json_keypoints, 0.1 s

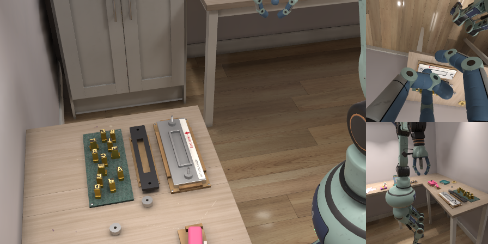R 181 -379 335, 0 0 -100, 0 100 0, 32, tips 0 28 102, 19 11 147, -19 11 147. Base. Camera 329 759 922, 6 -76 -65, -100 -7 0
{"arm": {"points": [181.1, -379.1, 455.0, 181.1, -405.2, 335.0, 181.1, -352.9, 335.0], "thumb": [0.0, 27.6, 102.3], "index": [19.4, 11.2, 146.9], "middle": [-19.4, 11.2, 146.9]}, "base": [0.0, 0.0, 0.000]}

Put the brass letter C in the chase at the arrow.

{"arm": {"points": [180.0, -378.3, 455.6, 180.1, -404.3, 335.6, 180.1, -352.5, 335.6], "thumb": [0.0, 27.4, 99.6], "index": [19.7, 11.3, 147.3], "middle": [-19.7, 11.3, 147.3]}, "base": [8.9, -16.0, 0.000]}
